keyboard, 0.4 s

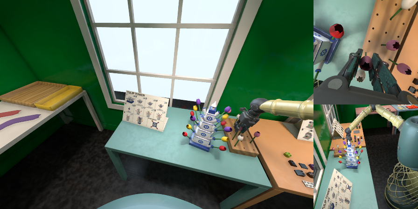R 588 613 512, 2 99 11, 97 1 -24, 28. Base. Camera 792, 0 61 79, 100 0 0

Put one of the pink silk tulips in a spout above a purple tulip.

> a41 r83 s8 i1 l2 x3
